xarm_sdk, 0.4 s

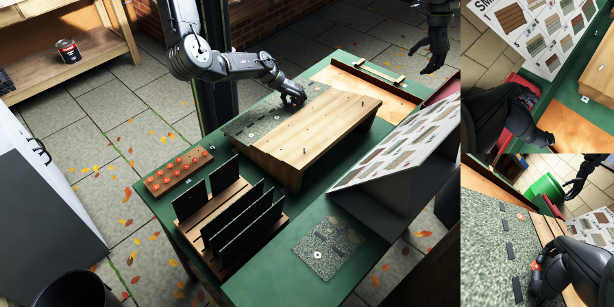R 378 -3 892, 19 1 -98, 73 66 15, 4, tips 13 26 89, 16 50 90, 5 36 58, -8 35 52, -18 33 47. L 615 280 1037, -34 0 -94, -88 34 32, 60, tips 12 -3 105, 18 -75 105, 3 -76 105, -10 -76 102, -23 -76 91. Base. Camera 892 -677 1625, -53 38 -76, 65 75 -8
right.set_servo_cartesian([378.4, -3.4, 891.6, 171.3, 6.9, 131.1])
right.set_gripper_position(43)
right.move_thumb(12.5, 26.5, 89.1)
right.move_index(15.8, 49.9, 89.7)
right.move_middle(5.4, 36.2, 57.8)
right.move_ring(-8.0, 34.5, 51.6)
right.move_little(-17.7, 33.4, 46.9)
left.set_servo_cartesian([615.2, 280.0, 1036.5, 161.2, -6.6, -109.0])
left.set_gripper_position(634)
left.move_thumb(12.4, -2.8, 104.8)
left.move_index(17.7, -75.3, 105.3)
left.move_middle(3.5, -75.7, 105.1)
left.move_ring(-10.4, -76.4, 102.1)
left.move_little(-22.8, -76.5, 91.2)
base.move(0.0, 0.0, 0.0)

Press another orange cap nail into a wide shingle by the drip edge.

right.set_servo_cartesian([379.1, -4.3, 894.2, 171.5, 7.1, 130.9])
right.set_gripper_position(250)
right.move_thumb(13.4, 13.1, 92.2)
right.move_index(12.3, 65.9, 91.8)
right.move_middle(5.4, 36.1, 62.6)
right.move_ring(-8.0, 33.5, 55.6)
right.move_little(-17.8, 33.4, 48.5)
left.set_servo_cartesian([616.3, 280.3, 1036.0, 161.1, -6.5, -109.0])
left.set_gripper_position(633)
left.move_thumb(12.6, -3.5, 104.7)
left.move_index(17.7, -75.5, 105.3)
left.move_middle(3.5, -75.8, 105.2)
left.move_ring(-10.4, -76.2, 102.1)
left.move_little(-23.1, -77.9, 91.3)
base.move(0.0, -0.1, 0.0)
